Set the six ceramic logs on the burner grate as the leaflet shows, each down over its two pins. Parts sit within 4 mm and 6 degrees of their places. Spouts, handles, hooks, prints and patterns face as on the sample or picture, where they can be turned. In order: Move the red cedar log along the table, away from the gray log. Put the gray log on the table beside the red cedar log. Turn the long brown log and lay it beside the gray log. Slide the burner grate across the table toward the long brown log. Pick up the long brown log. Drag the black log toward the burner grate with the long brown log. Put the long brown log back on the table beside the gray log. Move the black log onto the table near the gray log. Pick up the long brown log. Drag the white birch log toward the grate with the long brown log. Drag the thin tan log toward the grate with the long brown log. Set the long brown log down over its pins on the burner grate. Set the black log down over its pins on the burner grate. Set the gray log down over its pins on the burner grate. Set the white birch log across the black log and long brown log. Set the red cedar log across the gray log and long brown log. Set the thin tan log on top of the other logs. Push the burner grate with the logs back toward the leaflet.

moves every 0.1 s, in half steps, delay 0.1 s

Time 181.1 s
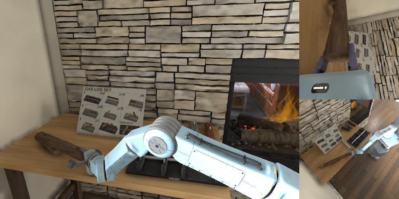C519 R420633447433503574497400501047e508578380

R541494468504504505500
R541494468505504507500
R540496470505504507500
R542496471504504505500
R542496471504504505500
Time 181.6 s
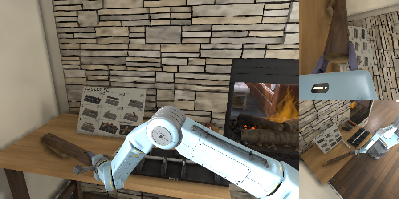C519 R432633439436502577498400501047e510569376

R540496470e504472477
R542496471503504506500
R542494471
R543498474506504506500
R541496473
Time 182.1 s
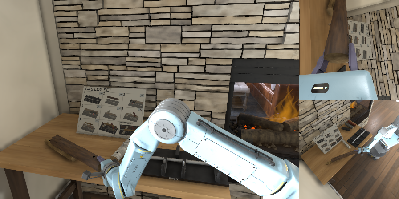C519 R443633430438503579497400501047e512561371

R542496471504502505500
R543496474503502506500
R543496474504504505500
R544494472504504505500
R544494472
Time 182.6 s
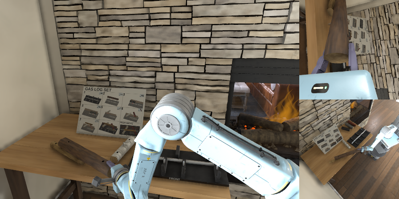C519 R455633423440503580497400501047e513557367

R542496475
R542496475506502506500
R543496474504504505500
R544494475
R544494475
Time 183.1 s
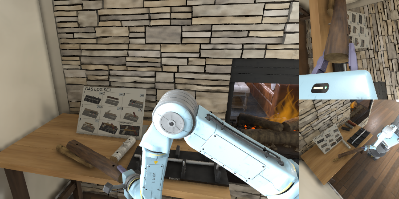C519 R467633415442503582497400501047e514553362

R544496475506502506500
R545496473
R544496475504502505500
R543496476
R543496476504502505500
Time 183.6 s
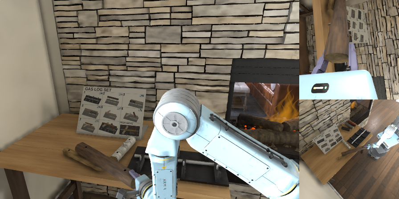C519 R480633407443502582497400501047e514551357

R543496476
R538496478
R533496482
R527494485
R519494490e499496497
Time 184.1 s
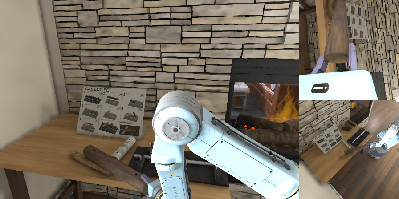C519 R491633401443503582497400501047e513551352

R513496494e500498500
R510496499506502506500e493500492
R504496498e489500487
R500496500506502506500e490500490
R499490502e494496490
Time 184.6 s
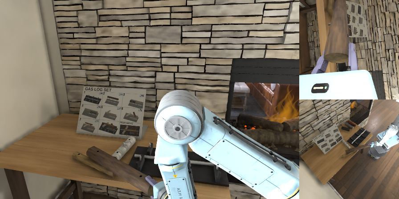C519 R494633399444503583497400502047e514550352

R498484503e501488491
R498476503e505482491
R497472501e508478491
R500470500e509478489
R499470502e509478492
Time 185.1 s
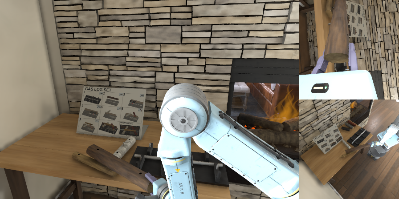C519 R494629400444504583496400502047e518546353

R499472502e507478492
R497476501e503484490
Re500494488
Re496498491
Re493502492
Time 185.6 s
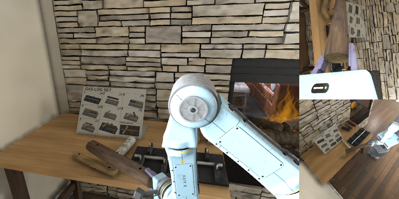C519 R494624399444504583496400502047e522541353

R500494500508500507500e491500492
Re493500492
Re493500492
Re492500491
Re492500491
Re492500491
Re492500491
R499494502e493500492
R494490506506498506500e495494497
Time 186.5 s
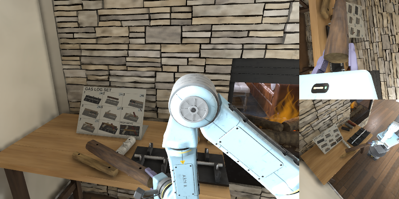C519 R494624399444503583496400501047e522541353

R486484513506496506500e504488505
R475476523507494504500e514480515
R466466531508490502500e524472523
R456452544508486502500e538460531
R449442556506484501500e548456532
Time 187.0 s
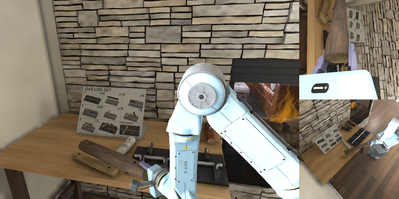C519 R488619405438507578492400502047e528536357

R451434566503482502500e557454530
R460428569501484503500e561454526
R473422575496486502500e568452523
R486420577494490503500e568456518
R500418576491496504500e569460512
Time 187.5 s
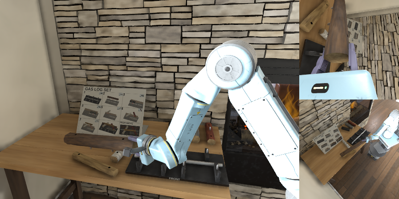C519 R478602423428516567484401506047e545524365

R513418574489500503500e569464505
R528418571487504502500e565466496
R541420570483508502500
R551424564484514500500
R558426559487516499500
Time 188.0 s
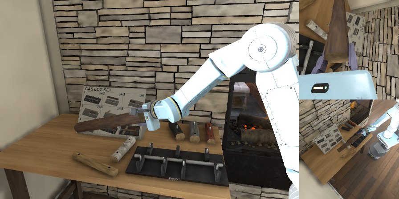C519 R485581443431533564477406524047e564515365

R565432551489518496500
R574432547488518493500
R581436540488516489500
R584440534490516485500
R588442527489516482500
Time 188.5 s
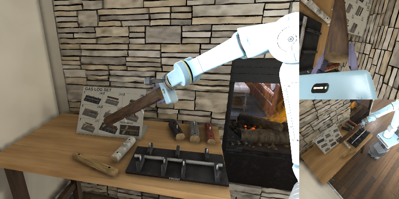C519 R506564455450555567467416544047e578510361

R589444518487516483500
R589448510487514483500
R586454503484514484500
R580456493481514485500
R572460486479514488500
